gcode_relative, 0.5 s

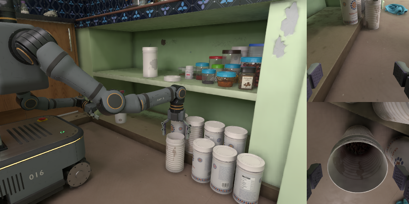R 557 -437 178, 0 0 -100, 34 -94 -1, 106. L 512 98 182, 26 -92 -29, -97 -26 -4, 106. Camera -163 -921 599, 72 63 -27, 66 -75 0

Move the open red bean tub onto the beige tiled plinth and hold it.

T1 G91 G1 X0.4 Y0.9 Z-36.1
